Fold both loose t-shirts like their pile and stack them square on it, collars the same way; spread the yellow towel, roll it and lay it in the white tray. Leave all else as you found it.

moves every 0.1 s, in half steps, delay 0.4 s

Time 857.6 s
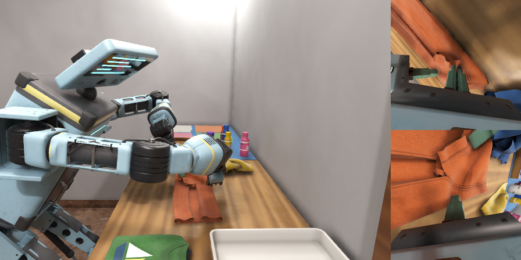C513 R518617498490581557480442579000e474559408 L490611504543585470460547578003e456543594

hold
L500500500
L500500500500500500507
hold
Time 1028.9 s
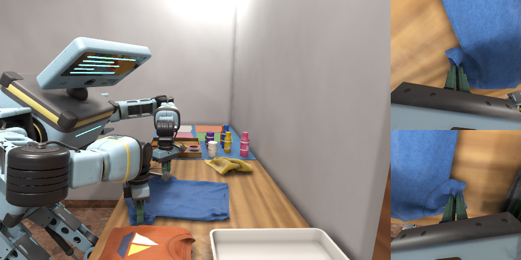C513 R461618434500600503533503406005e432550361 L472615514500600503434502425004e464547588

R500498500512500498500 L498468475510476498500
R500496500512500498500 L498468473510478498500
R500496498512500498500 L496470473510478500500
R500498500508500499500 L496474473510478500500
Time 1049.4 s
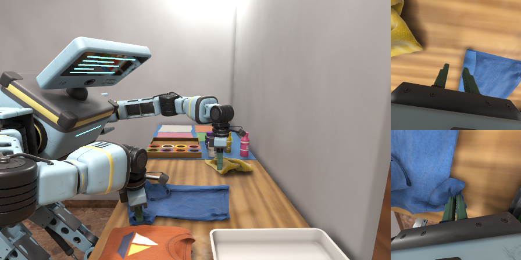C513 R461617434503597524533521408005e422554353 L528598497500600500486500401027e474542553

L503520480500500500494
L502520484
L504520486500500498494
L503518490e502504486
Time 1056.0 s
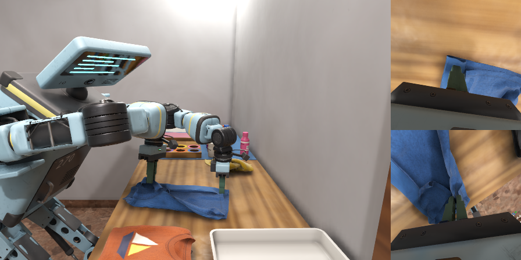C513 R465600464492598484464482409005e453535398 L528616480500600500486500401000e474552535

R504520513491516503500
R501512508494510501500
hold
R500500500500500500500
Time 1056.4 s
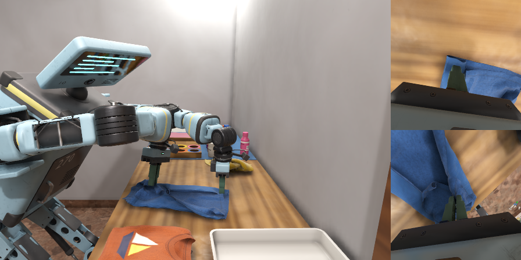C513 R465605469486596478453474416005e455537407 L528616480500600500486500401000e474552535

hold
hold
hold
R501508506500502500500
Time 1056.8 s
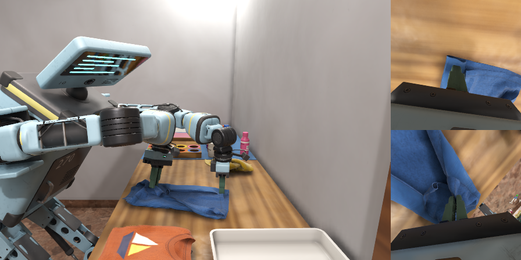C513 R465608470483595474447469421005e456539411 L528616480500600500486500401000e474552535

R502514514500504500500
R502516516500504500500
R500514514500504500500
R500512512500504500500
R500508512500504500500
R501506508500506500500
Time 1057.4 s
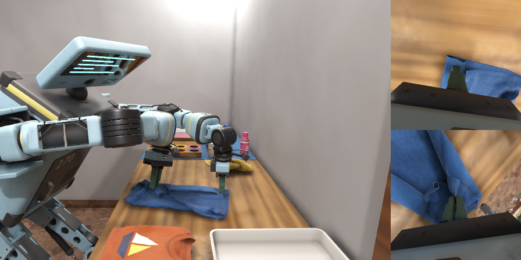C513 R466610472483595475446469422005e457540413 L528616480500600500486500401000e474552535

R501504506500506500503
hold
R500500502500500500506
hold
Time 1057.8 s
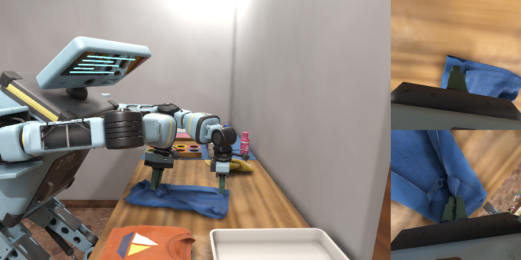C513 R466612475482595475444469423005e457542415 L528616480500600500486500401000e474552535

R500500500500500500506
hold
R502500502
R503496505
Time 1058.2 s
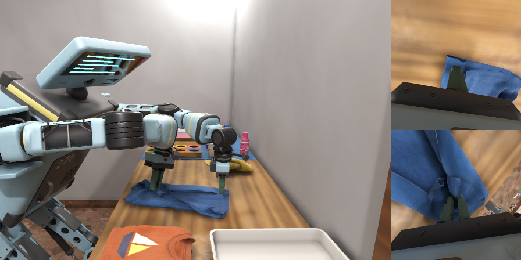C513 R466613475481595475442469425012e457542416 L528616480500600500486500401000e474552535

R505492507
R505488507
R505482507502500498497
R503472505509502493500
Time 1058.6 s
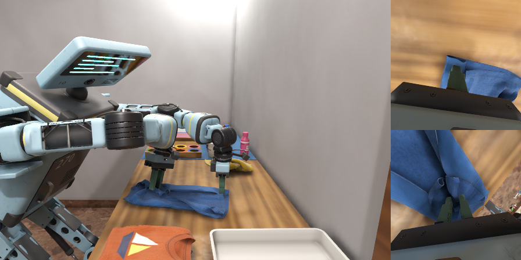C513 R466613476481595475442469425018e457542416 L528616480500600500486500401000e474552535

R502464500516504486500e492470462
R500462498521504483500e489470452
R500466498521504483495e487472452
R498478498516504488500e490486460
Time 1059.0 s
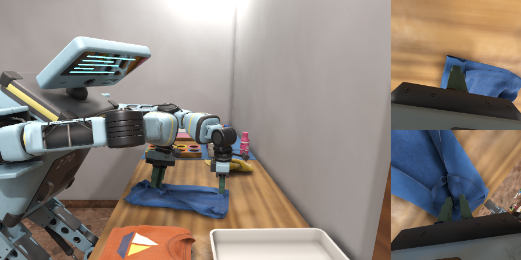C513 R467610477482595476441470425015e457541417 L528616480500600500486500401000e474552535

R497488493509502491500
R492496487507502493500
R489498480507502495496
R484498471507502495500
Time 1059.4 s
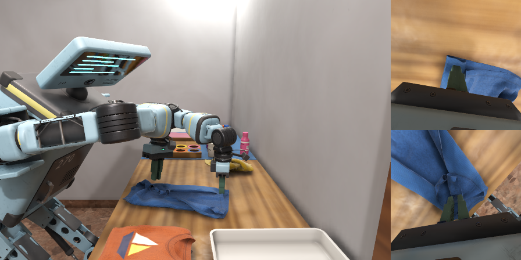C513 R467602477492599490437487424010e455535408 L528616480500600500486500401000e474552535

R481498469507502495495
R479498464507502493500
R479500462507502495500
R486500476505502497500
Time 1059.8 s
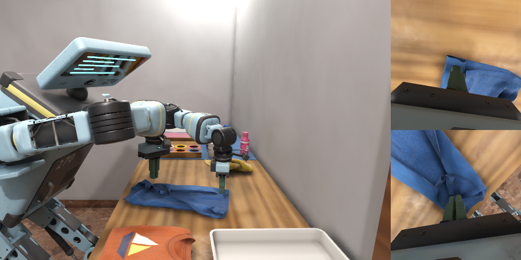C513 R465600474497600497435496424002e453534401 L528616480500600500486500401000e474552535

hold
hold
hold
R506508501500494500500
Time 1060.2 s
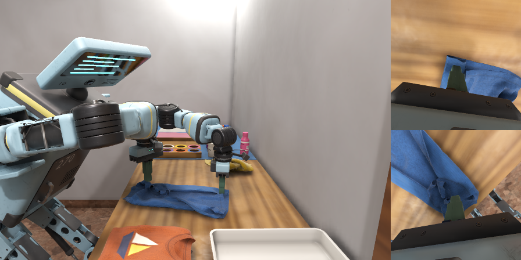C513 R461600467502600502434503425000e449534390 L528616480500600500486500401000e474552535

R510516502502488500500
R512520504502486498500
R510522503502486498500
R506524503502486498500e502508500
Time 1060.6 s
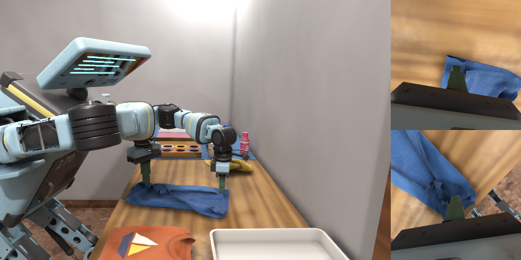C513 R460600466503600503433504425000e449534388 L528616480500600500486500401000e474552535

R504524501502488498500
R502526500502492498500
R502530500
R502536500
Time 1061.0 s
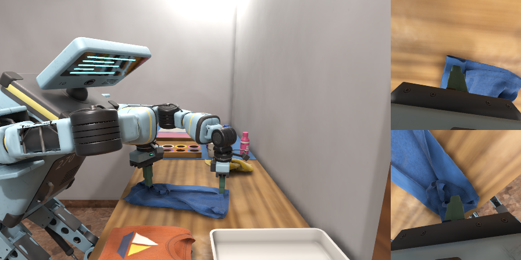C513 R462604467503600505441505419000e450537388 L528616480500600500486500401000e474552535

R500536500
R500522500
hold
hold
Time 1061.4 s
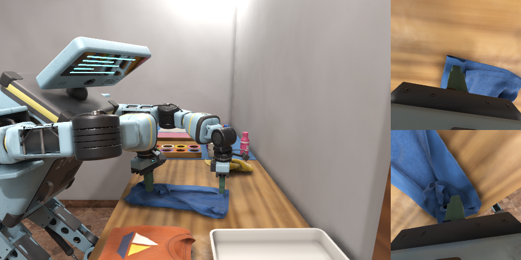C513 R463610467504600506446507416000e450540388 L528616480500600500486500401000e474552535

hold
R500506500
R500512500
R500516500
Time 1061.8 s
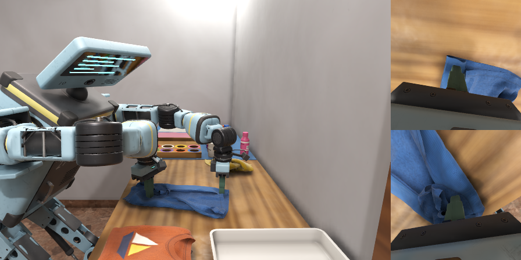C513 R463615467504600506446507416000e451543388 L528616480500600500486500401000e474552535

R500514500
R500508500
R500504500
hold
hold
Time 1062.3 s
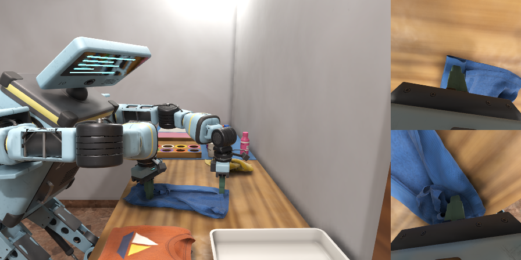C513 R463617467504600506446507416000e451544389 L528616480500600500486500401000e474552535

R502504502498500500510
R503502507498500500515
R505502509
R505504507500500500508
R507502507
R507502507502500500508
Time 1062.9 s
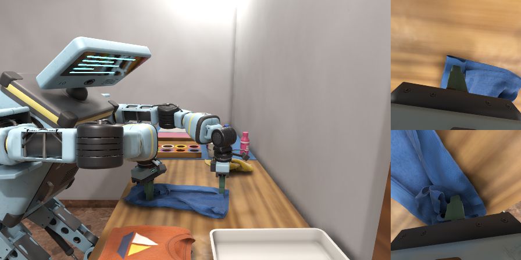C513 R463617467504600506446507416001e451544389 L528616480500600500486500401000e474552535

R507502509
R505502509500500500508
R505502509
R505502507500500500508
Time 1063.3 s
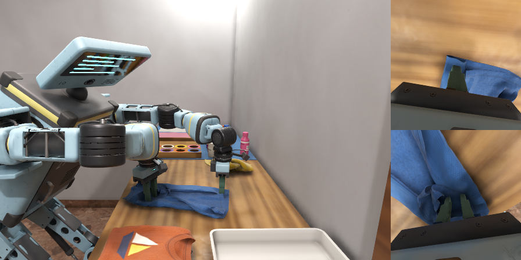C513 R464617468504600505446507416022e452544391 L528616480500600500486500401000e474552535

R505502507
R505502507500500500508
R507502509
R505502507500500500507
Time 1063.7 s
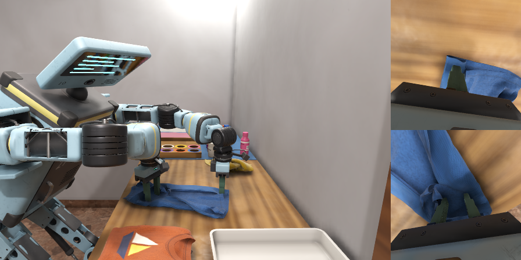C513 R465617470504600506446507416038e452545392 L528616480500600500486500401000e474552535

R505502507
R505502507500500500508
R507502509
R505502509500500500508
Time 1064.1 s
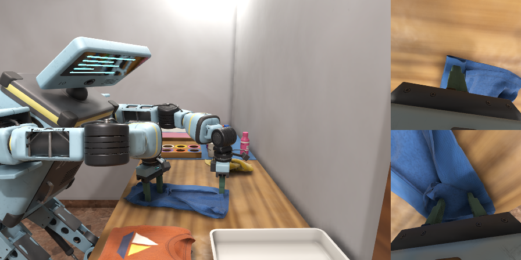C513 R466617472504600506446507416053e453545394 L528616480500600500486500401000e474552535

R505502509
R505502507
hold
hold
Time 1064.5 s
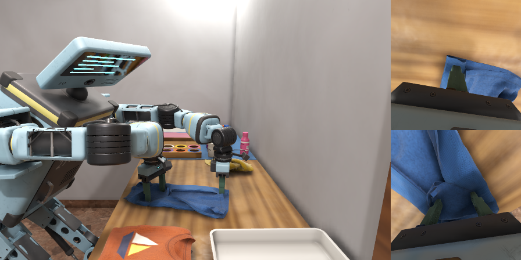C513 R467617473504600505446507416068e454545396 L528616480500600500486500401000e474552535

hold
R500486502
R500468502
R500462500
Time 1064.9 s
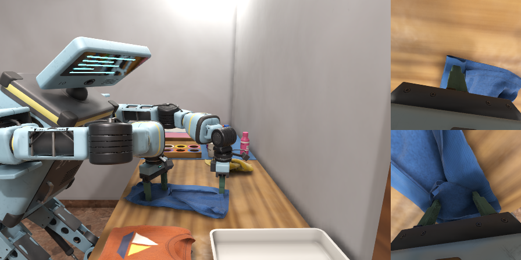C513 R468617475504600505446507416076e454545397 L528616480500600500486500401000e474552535

R500464500e496476497
R500468500e496476499
R500468500500498500494
R505470493500494502500
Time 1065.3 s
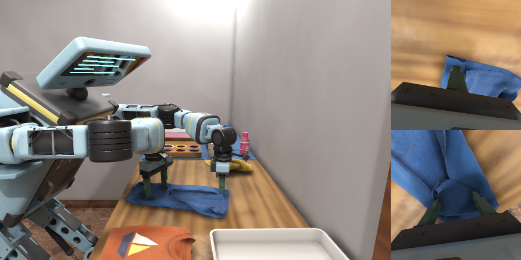C513 R468613475504600505446507416076e454543397 L528616480500600500486500401000e474552535

R509474483498490502492
R516474472498488502500
R522474461495488503494
R530476450495488503500
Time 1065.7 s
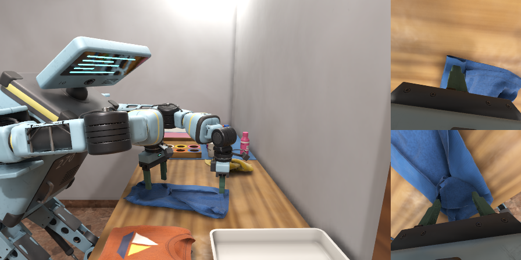C513 R468606475504600506447507416070e453539396 L528616480500600500486500401000e474552535

R535476445496488501495
R539478443498488502500
R541484446498488502495
R540490449496488501500
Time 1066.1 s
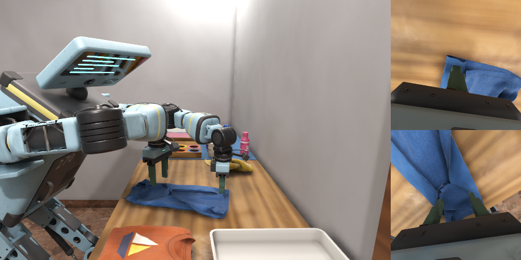C513 R472600468502600503454504411060e451537392 L528616480500600500486500401000e474552535

R539492455496490501497e493492491
R540496464498490502500
R541498468500490500500
R543502470500490500500
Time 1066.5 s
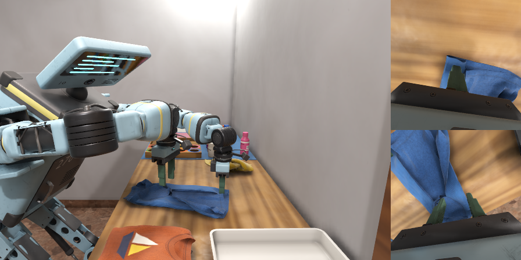C513 R481596455501600502463502407050e448536385 L528616480500600500486500401000e474552535

R547502473500492500495
R548504475500492500500
R550504475498490498500
R552506476498490498500
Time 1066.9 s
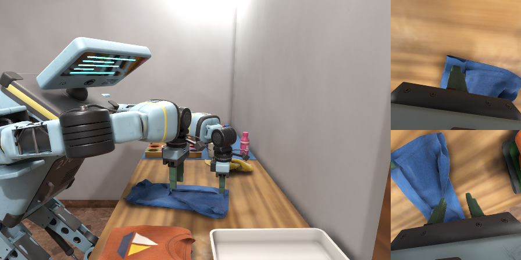C513 R490595448500600500470500405047e447536383 L528616480500600500486500401000e474552535

R556506476500492500495
R558510479500492500500
R560512481500490500497
R561516483500490500500
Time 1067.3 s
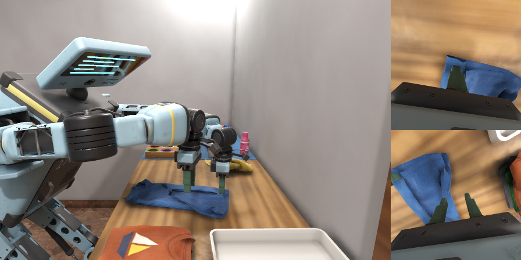C513 R500596442500600500477500403042e448538384 L528616480500600500486500401000e474552535

R559516487500492498500
R535510493
R512504498500498500500
hold
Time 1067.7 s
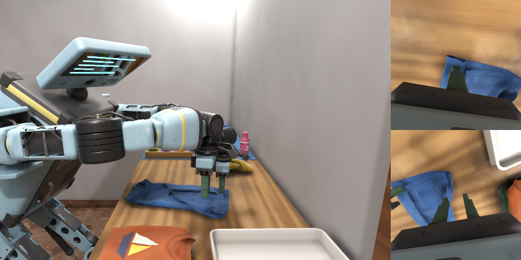C513 R513598437499600500484500401034e451541390 L528616480500600500486500401000e474552535

hold
R501506506500498498500 L500486500
R502514512500496498503 L500470500
R504518517500496500500 L502466502
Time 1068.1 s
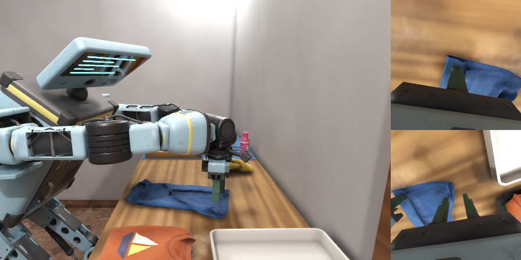C513 R519600436500600500487500401034e453544396 L528616480500600500486500401000e474552535

R504518513500496500500 L500472502500502500510
R503522509500496500500 L500478502498512500506
R501524506500496500500 L500484500498524498507
R501526504 L500488502496528497500
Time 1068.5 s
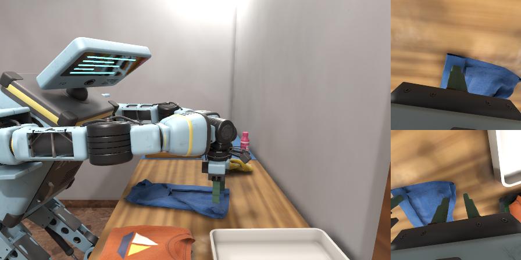C513 R520602438500600500489500401037e454544396 L528612480500600500486500401000e474550535

R500530500 L500490502496530497504
R500534500 L501490504496530497500
R500534500 L500490502496530497503
R500526500 L499490504496528497500
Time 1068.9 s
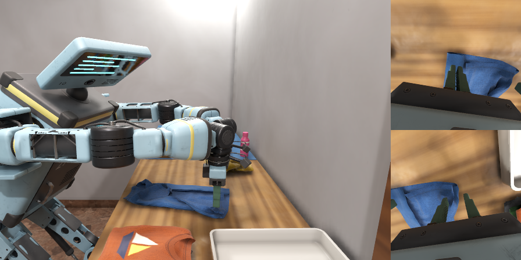C513 R520607440500600500492500400037e455547398 L528608480501600499475499403004e474548537

R500520500 L501490504496528497503
R500510500 L501490504496530497500
R500502500500500500495 L499492506498530498500e500492512
L499494506498530498500e498490514
